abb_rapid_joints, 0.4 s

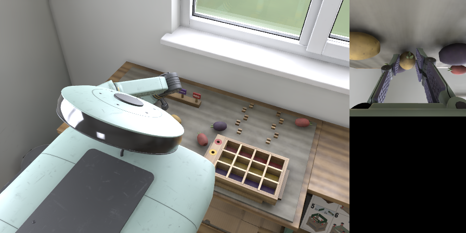R joints -75 113 98 111 108 99 58, 665 329 41, 2 69 -72, -100 3 0, 34. Torso joints 562. Base. Camera -219 -288 1014, 64 31 -70, 44 -90 0
MoveAbsJ [-75.5,113.2,97.5,110.8,107.7,98.7,58.4], vmax, fine, tool0;
g_MoveTo 33.5;
Set_torso [562.0];
Set_base [0.0,0.0,0.0];

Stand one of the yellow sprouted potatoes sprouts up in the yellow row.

MoveAbsJ [-76.9,116.0,92.1,110.3,102.0,100.3,60.9], vmax, fine, tool0;
g_MoveTo 25.6;
Set_base [-0.1,0.1,0.0];
